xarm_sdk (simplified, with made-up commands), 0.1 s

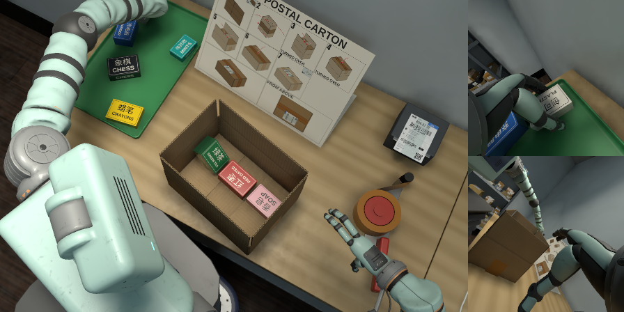R 387 -253 206, 3 58 -82, 17 80 57, 81, tips 13 -31 88, 18 110 90, 4 111 91. L 572 591 26, 34 7 -94, 27 -96 3, 65, tips 13 0 105, 18 -79 105, 4 -77 105. Base. Camera 80 -228 1245, 26 24 -94, 70 -72 1
right.set_servo_cartesian([387.2, -253.1, 205.8, 144.8, -4.2, 171.3])
right.set_gripper_position(850)
right.move_thumb(13.1, -31.4, 88.3)
right.move_index(18.2, 109.9, 90.0)
right.move_middle(3.6, 110.8, 91.0)
left.set_servo_cartesian([572.0, 591.2, 26.1, 178.2, -20.0, 16.4])
left.set_gripper_position(682)
left.move_thumb(12.7, -0.4, 104.8)
left.move_index(17.8, -78.6, 105.4)
left.move_middle(3.6, -76.8, 104.5)
base.move(0.0, 0.0, 0.0)

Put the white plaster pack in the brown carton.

right.set_servo_cartesian([386.6, -253.4, 205.9, 144.8, -4.2, 171.3])
right.move_thumb(13.1, -31.6, 88.9)
right.move_middle(3.2, 110.2, 90.9)
left.set_servo_cartesian([571.5, 592.2, 24.9, 178.2, -20.1, 16.4])
left.set_gripper_position(688)
left.move_thumb(12.7, -0.2, 104.8)
left.move_index(17.7, -78.8, 105.4)
left.move_middle(3.3, -78.8, 104.7)
